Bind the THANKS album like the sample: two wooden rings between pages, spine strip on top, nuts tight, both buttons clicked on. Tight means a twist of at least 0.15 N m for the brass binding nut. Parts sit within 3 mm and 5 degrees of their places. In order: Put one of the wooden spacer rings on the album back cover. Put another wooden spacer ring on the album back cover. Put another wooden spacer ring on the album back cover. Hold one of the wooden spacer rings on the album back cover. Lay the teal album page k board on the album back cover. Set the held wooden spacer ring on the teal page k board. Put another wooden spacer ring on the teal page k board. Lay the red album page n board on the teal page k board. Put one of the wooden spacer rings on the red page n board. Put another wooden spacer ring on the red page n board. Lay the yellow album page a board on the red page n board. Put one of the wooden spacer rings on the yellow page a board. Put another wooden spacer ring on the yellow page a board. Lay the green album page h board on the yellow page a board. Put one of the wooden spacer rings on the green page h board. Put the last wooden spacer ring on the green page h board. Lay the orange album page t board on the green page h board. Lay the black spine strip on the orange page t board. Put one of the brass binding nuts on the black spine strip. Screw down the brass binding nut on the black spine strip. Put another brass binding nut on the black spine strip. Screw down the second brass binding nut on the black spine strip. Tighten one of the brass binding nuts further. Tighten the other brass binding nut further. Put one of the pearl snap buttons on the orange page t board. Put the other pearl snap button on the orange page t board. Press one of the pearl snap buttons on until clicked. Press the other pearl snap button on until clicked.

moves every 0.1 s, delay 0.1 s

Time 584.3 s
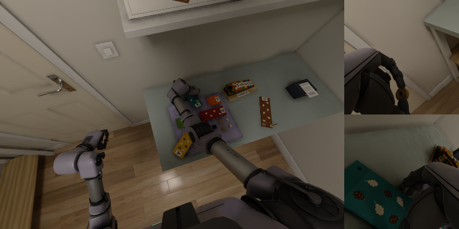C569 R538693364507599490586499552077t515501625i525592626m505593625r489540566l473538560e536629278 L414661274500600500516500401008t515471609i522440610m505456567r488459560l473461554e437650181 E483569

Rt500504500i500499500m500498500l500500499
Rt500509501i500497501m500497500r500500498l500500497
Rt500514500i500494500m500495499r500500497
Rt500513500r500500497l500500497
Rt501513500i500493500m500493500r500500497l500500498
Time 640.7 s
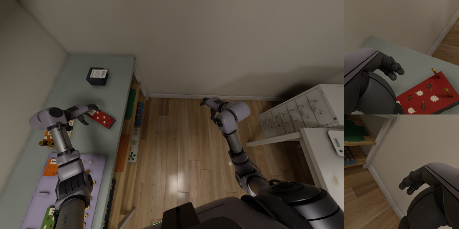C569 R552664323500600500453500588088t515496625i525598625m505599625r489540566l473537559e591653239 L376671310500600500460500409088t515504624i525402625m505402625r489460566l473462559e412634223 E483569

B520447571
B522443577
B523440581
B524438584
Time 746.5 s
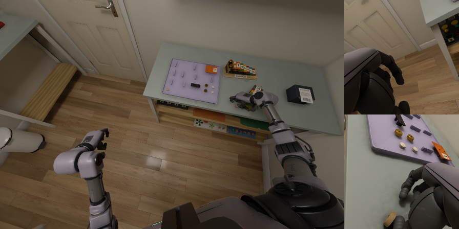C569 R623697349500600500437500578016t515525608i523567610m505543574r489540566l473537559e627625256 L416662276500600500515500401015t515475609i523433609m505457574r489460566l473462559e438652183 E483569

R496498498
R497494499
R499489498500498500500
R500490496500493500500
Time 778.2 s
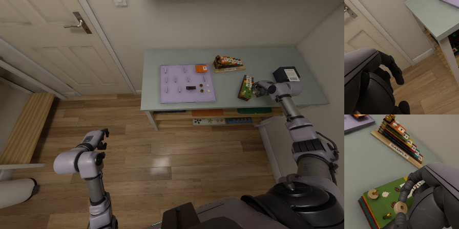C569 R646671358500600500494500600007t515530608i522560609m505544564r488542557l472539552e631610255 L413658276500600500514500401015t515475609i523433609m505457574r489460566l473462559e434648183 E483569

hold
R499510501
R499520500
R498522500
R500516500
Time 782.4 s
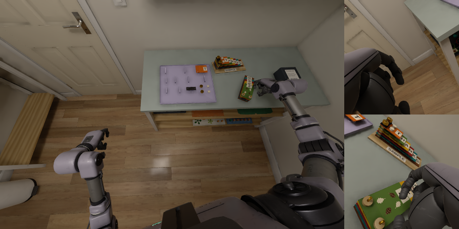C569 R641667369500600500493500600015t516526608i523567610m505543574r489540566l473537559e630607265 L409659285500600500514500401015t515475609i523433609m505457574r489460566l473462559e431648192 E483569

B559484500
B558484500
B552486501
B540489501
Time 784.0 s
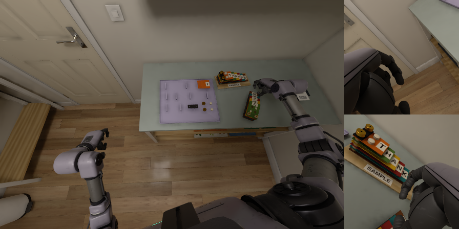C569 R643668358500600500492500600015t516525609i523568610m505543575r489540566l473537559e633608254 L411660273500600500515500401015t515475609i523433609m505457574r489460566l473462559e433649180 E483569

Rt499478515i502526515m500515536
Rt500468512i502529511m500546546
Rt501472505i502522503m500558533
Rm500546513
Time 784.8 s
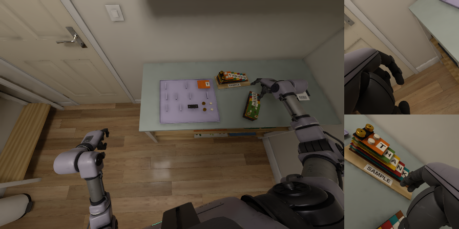C569 R643668358500600500492500600096t515487623i526606624m505607625r489540566l473537559e633608254 L411660273500600500515500401015t515475609i523433609m505457574r489460566l473462559e433649180 E483569

Rt500505501i500497501m500499500
R489500504t500510502i499492501m500495500
R474500510t500510501i499492501m500492500
R458500516i499494500m500495500
R448500520t500503500i500497500m500495500
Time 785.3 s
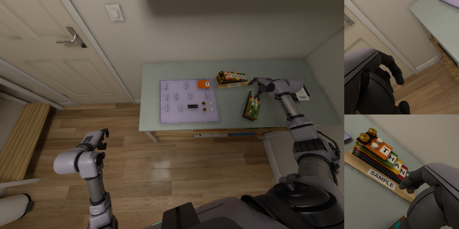C569 R631668362500600500492500600085t515498624i525596625m505600625r489540566l473537559e628614256 L411660273500600500515500401015t515475609i523433609m505457574r489460566l473462559e433649180 E483569

R444500522500501500500t500502500i500499500m500499500
R443500522t499500500i500499500m500496500
R442500523501501500500
R442501523m500497500
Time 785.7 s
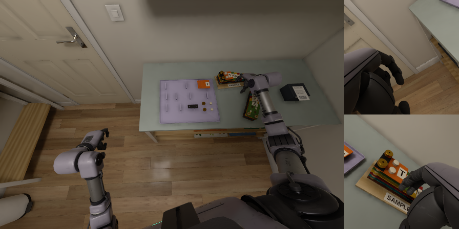C569 R611668370500600500494500600082t515499624i525595625m505596625r489540566l473537559e611626265 L411660273500600500515500401015t515475609i523433609m505457574r489460566l473462559e434649180 E483569

R442504522
R444507522
R444511522500501500500
R445515521
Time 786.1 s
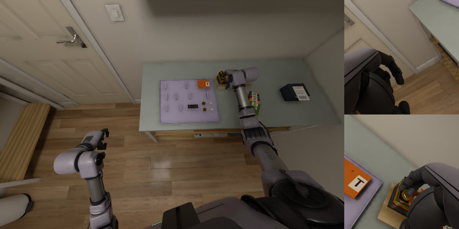C569 R588670379500600501494499600082t514498624i525595625m505595625r489540566l473537559e588632274 L411660273500600500515500401015t515475609i523433609m505457574r489460566l473462559e434649180 E483569

R445519520
R447522520
R458520517
R473516510
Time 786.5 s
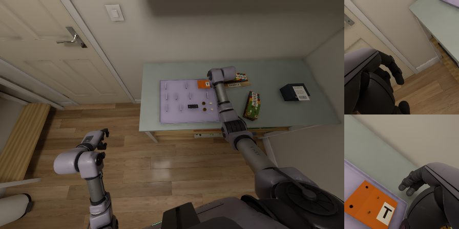C569 R567678387500600501495499600082t514498624i525595625m505595625r489540566l473537559e569630282 L411660273500600500515500401015t515475609i523433609m505457574r489460566l473462559e434649180 E483569

R487512505
R493508502
R496504502
hold
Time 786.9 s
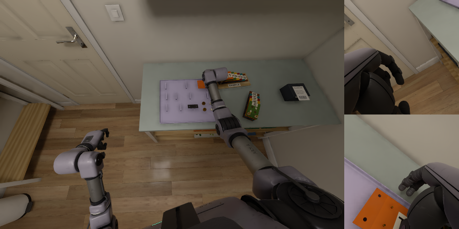C569 R563682389500600501495499600082t514498624i525595625m505595625r489540566l473537559e565629283 L411660273500600500515500401015t515475609i523433609m505457574r489460566l473462559e433649180 E483569

hold
hold
R501512498500501500500i500501500m500501500
R501521496
R500523496500501500500
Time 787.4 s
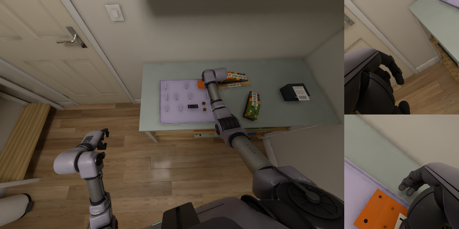C569 R563685388500600501495499600082t514498624i525595625m505595625r489540566l473537559e564629283 L411660273500600500515500401015t515475609i523433609m505457574r489460566l473462559e433649180 E483569

R500515498
R500507500
R500502500
hold
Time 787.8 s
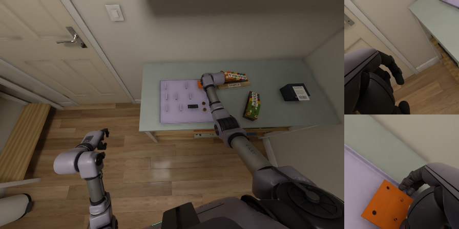C569 R563690388500600501496499600083t514498624i525596625m505596625r489540566l473537559e563629283 L411660273500600500515500401015t515475609i523433609m505457574r489460566l473462559e433649180 E483569

hold
Rt501503500i500498500m500498500
R500500501t501506500i500495500m500495500
Rt500506500i499492500m500491500
Rt500506500i500495500m500495500
Rt500502500i500499500m500499500
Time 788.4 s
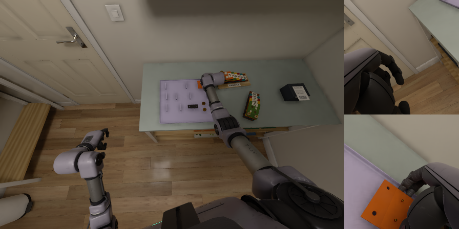C569 R563690388500600501496499600072t515503624i524590625m505590625r489540566l473537559e563629283 L411660273500600500515500401015t515475609i523433609m505457574r489460566l473462559e433649180 E483569

Rt500508501i500499500m500499500
Rt501513501i500496501m500496500r500500497l500500498
Rt501516500i500493500m500493499
Rr500500497l500500497
Rr500500497
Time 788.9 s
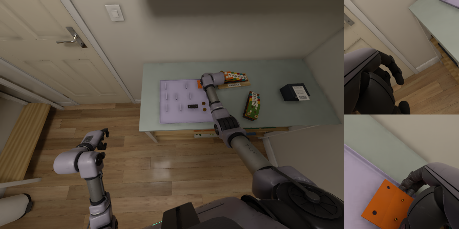C569 R563690388500600501496499600070t515505625i524590625m505590625r489540563l473537557e563629283 L411660273500600500515500401015t515475609i523433609m505457574r489460566l473462559e433649180 E483569

R500500501m500493500l500500498
Rt501513499i499489500m500494500r500500497l500500498
Rt501513499i499488500r500501497l500500498
Rt501514499l500501498
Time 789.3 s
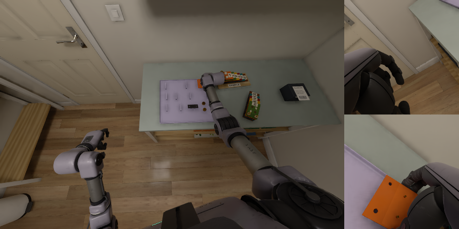C569 R563690388500600501496499600061t515509625i524589625m505583625r489540560l473537555e563629283 L411660273500600500515500401015t515475609i523433609m505457574r489460566l473462559e433649180 E483569

R500500500r500501498l500501498
Rt502513499i499492501m500499500r500501498l500501498
Rt502511499i499493500
Rt502510499m500500501r500501499l500501499
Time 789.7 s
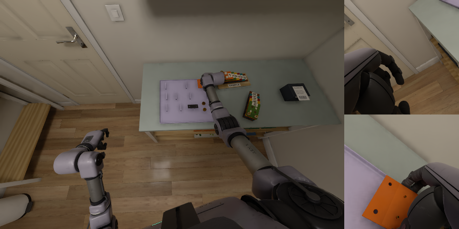C569 R563690388500600501496499600061t515509624i524588625m505582625r488542556l473538552e563629284 L411660273500600500515500401015t515475609i523433609m505457574r489460566l473462559e433649180 E483569

Ri499493500r500502499l500501499
Rt501507500i500496501m500500499r500501500
Rt500502500i500499500m500499499r500499500
Rt499500500i500499500l500499501
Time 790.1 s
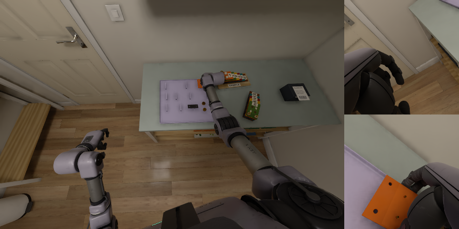C569 R563690388500600501496499600063t515508624i524589625m505583624r488542556l472539551e563629284 L411660273500600500515500401015t515475609i523433609m505457574r489460566l473462559e433649180 E483569

Rt500499500i500499500m500501500
Ri500501500
Rt501500500m500502500
Rt500498500i500503500m500504500
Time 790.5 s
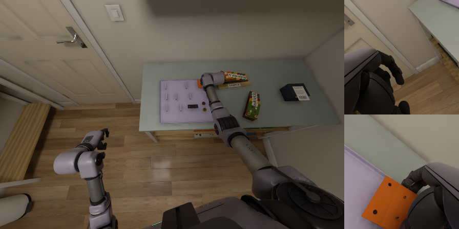C569 R563690388500600501496499600066t515506624i524590625m505584624r488541556l473538552e563629284 L411660273500600500515500401015t515475609i523433609m505457574r489460566l473462559e433649180 E483569

Rt500494500i501506500m500509500r500499503l500500502
Rt500491500i501508500m500511500r500499505l500499504
Rt500494500i500504500r500499507l500499505
Ri500500501m500504500r500499506l500499505
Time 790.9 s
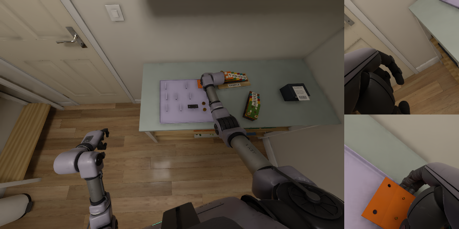C569 R563690388500600501496499600083t515498624i525597625m505594625r489540561l473538556e563629284 L411660273500600500515500401015t515475609i523433609m505457574r489460566l473462559e433649180 E483569

Rm500501501r500500505l500500503
Rl500500502
Ri500499500
hold
hold
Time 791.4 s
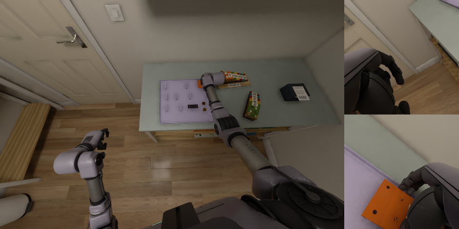C569 R563690388500600501496499600081t515499624i525595626m505595626r489540566l473537559e563629284 L411660273500600500515500401015t515475609i523433609m505457574r489460566l473462559e433649180 E483569

Rt500504500i500498500m500497500
R500500500501500500500t500508500i500495500m500493500
Rt500506500i499492500m500490500
Rt500506500i500496500m500495500
R500499500t500502501i500501500m500500499
Rt501509500i500500501m500499499r500500499l500500499
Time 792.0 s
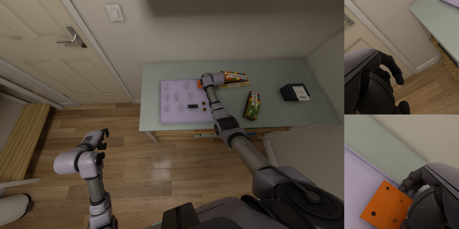C569 R563690388500600502496498600072t515502624i524590626m505590626r489540566l473537559e563629283 L411660273500600500515500401015t515475609i523433609m505457574r489460566l473462559e433649180 E483569

Rt501514500i500496500m500495499r500500497l500500498
Rt501515500i500493500m500492500l500500497
Rr500500497
Rt500514500i499492501m500491500r500500497l500500498
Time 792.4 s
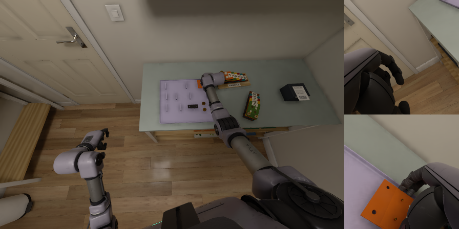C569 R563690388500600502496498600071t515505624i524591625m505591625r489540563l473537557e563629283 L411660273500600500515500401015t515475609i523433609m505457574r489460566l473462559e433649180 E483569

Rl500500498
Ri500493500r500500497l500500498
R500499500
R500493500r500501497l500501498
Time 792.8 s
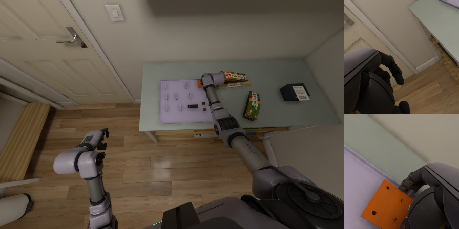C569 R563690388500600502496498600070t514505624i524590626m505590625r489540560l473537555e563629283 L411660273500600500515500401015t515475609i523433609m505457574r489460566l473462559e433649180 E483569

R502487499500499500500
R512482493500496500500
R524481484500491500500r500501498l500501498
R539486473499485500500
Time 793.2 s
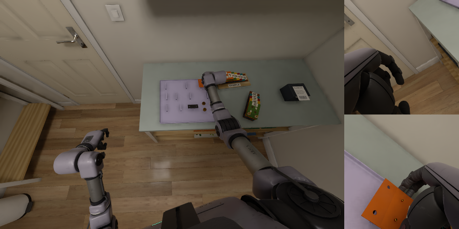C569 R566684386500600502492498600070t514505624i524590625m505590625r488541557l473538553e570632279 L411660273500600500515500401015t515475609i523433609m505457574r489460566l473462559e433649180 E483569

R549490465499480500500
R554493462499478500500
R555494461500478501500t502515499r500501500l500501499
R554494462500478501500
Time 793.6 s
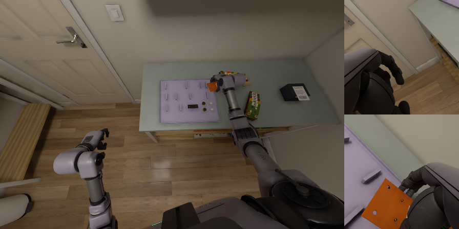C569 R585680373500600502466498594070t514505624i524590625m505590625r488542556l472539551e596634267 L411660273500600500515500401015t515475609i523433609m505457574r489460566l473462559e433649180 E483569

R555493462499478501500
R555493463499478501500
R555493463500478501500
R557493461500478501500
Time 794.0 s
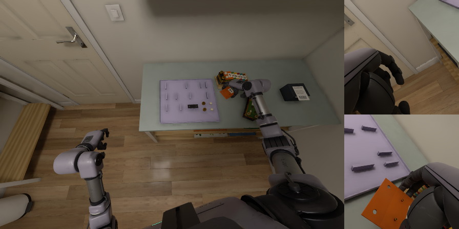C569 R606678358499600501439498579070t515505624i524590625m505590625r488543556l472540550e622620258 L411660273500600500515500401015t515475609i523433609m505457574r489460566l473462559e433649180 E483569

R556493461499478500500
R556493462499478500500
R552493465500480501500
R543494471500484501500
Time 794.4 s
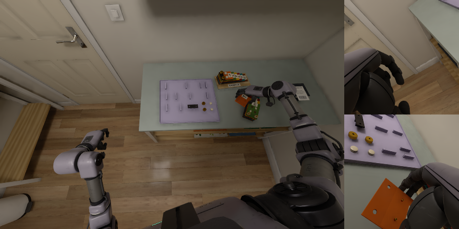C569 R628675343499600501418499557070t515505624i524590625m505590625r488543556l472540550e634604255 L411660273500600500515500401015t515475609i523433609m505457574r489460566l473462559e433649180 E483569

R531496479500488501500t500515500
R518498487499492500500
R511499493499496500500
R506499496
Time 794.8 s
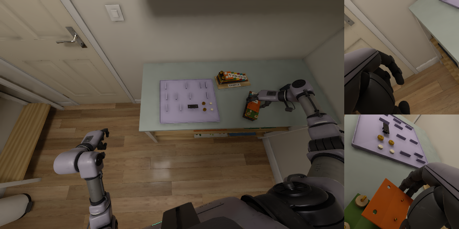C569 R640673335498600501410498543070t515505624i524590625m505590625r488543556l472540550e635601256 L411660273500600500515500401015t515475609i523433609m505457574r489460566l473462559e433649180 E483569

R502500499
R500500500
hold
R501500498501500499500
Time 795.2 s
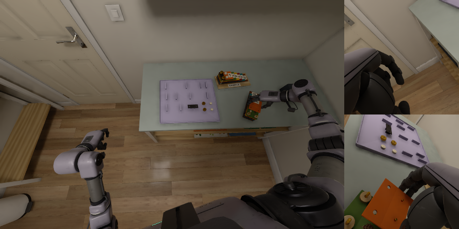C569 R640673334498600501410498543070t514505624i524590625m505590625r488543556l472540550e635601256 L411660273500600500515500401015t515475609i523433609m505457574r489460566l473462559e433649180 E483569

R503501490503500498500
R504504482505500497500
R503508481504500497500
R501511487503500498500
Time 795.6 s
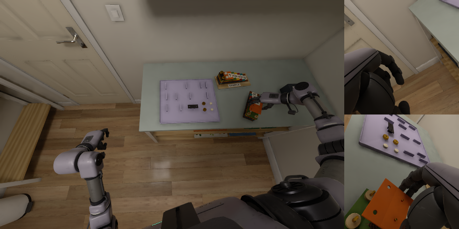C569 R642675330501600505410499543070t514505624i524590625m505590625r488543556l472540550e641592250 L411660273500600500515500401015t515475609i523433609m505457574r489460566l473462559e433649180 E483569

R500509494502500500500
R500505498
R500503499
hold
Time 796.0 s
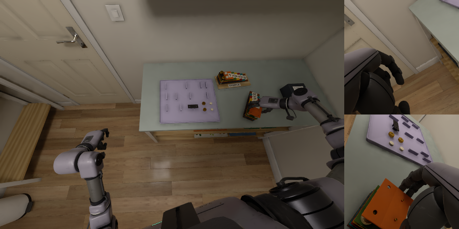C569 R642678327502600508410498543070t514505624i524590625m505590625r488543556l472540550e642592249 L411660273500600500515500401015t515475609i523433609m505457574r489460566l473462559e433649180 E483569

R500502499
R502501500
R501501501
R500500502
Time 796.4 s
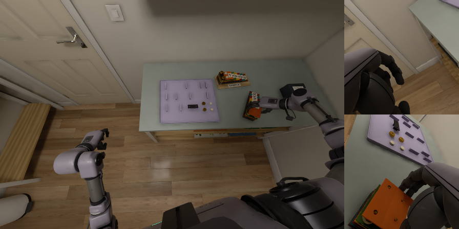C569 R642678327502600507410498543070t514505624i524590625m505590625r488543556l472540550e641593249 L411660273500600500515500401015t515475609i523433609m505457574r489460566l473462559e433649180 E483569

R499500502
R499501500
R499501499
R500501498
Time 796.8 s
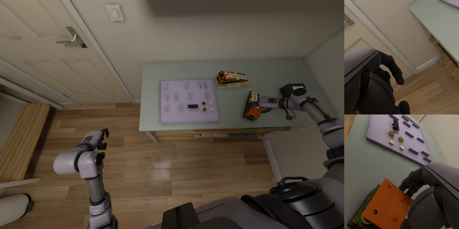C569 R642679328502600507410498543070t514505624i524590625m505590625r488543556l472540550e641593249 L411660273500600500515500401015t515475609i523433609m505457574r489460566l473462559e433649180 E483569

R500501499
R501502500
R500503501
R500503501
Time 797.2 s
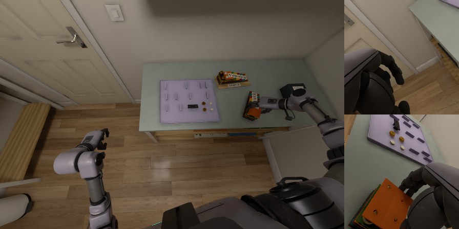C569 R642679327502600507410499543070t514505624i524590625m505590625r488543556l472540550e641594249 L411660273500600500515500401015t515475609i523433609m505457574r489460566l473462559e433649180 E483569

R500502500
hold
hold
hold
